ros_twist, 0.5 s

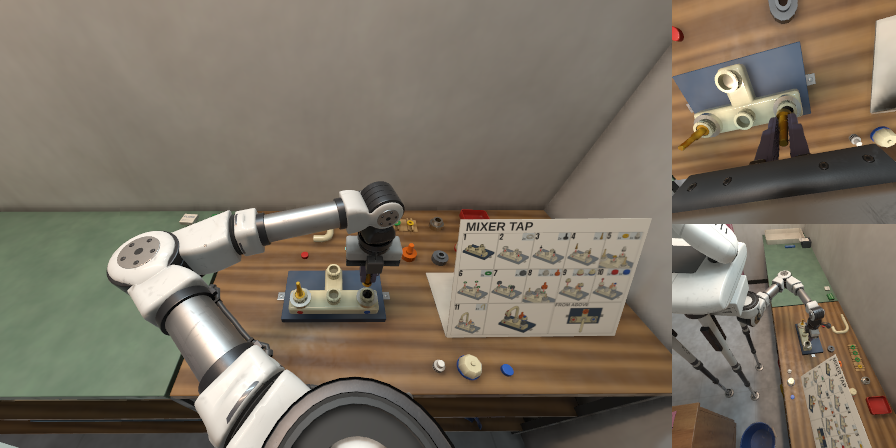R 597 8 937, 1 1 -100, 20 -98 -1, 13. Base. Head 11 45. Camera 250 16 1446, 70 14 -70, 20 -98 0

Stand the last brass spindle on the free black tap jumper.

twist: {linear: {x: -0.013, y: -0.005, z: -0.017}, angular: {x: 0.00, y: 0.00, z: 0.00}}
gripper: {position: 0.000}
cmd_vel: {linear: {x: 0.000, y: 0.000}, angular: {z: 0.000}}
head: {pan: 0.00, tilt: 0.00}
